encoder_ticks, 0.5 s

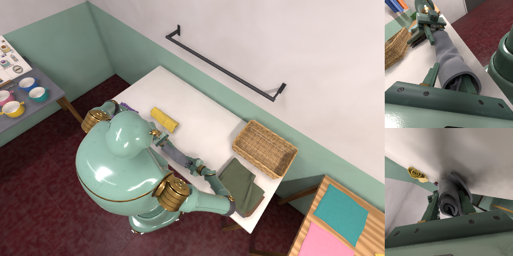R joints 42 44 -94 84 -31 37 -1, 322 -84 50, -1 91 -41, -71 -29 -64, 46. L joints 41 43 -95 86 -30 32 2, 315 64 49, 1 -91 -41, -73 28 -63, 45. Torso joints 427. Base. Camera -58 -362 1288, 42 29 -86, 64 -76 6
2522,2549,979,3008,1691,2470,2034,46,2518,2532,971,3031,1702,2413,2069,45,427,0,0,2048

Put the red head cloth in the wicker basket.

2529,2557,978,3014,1689,2474,2038,45,2525,2540,969,3037,1701,2416,2074,45,427,0,0,2048
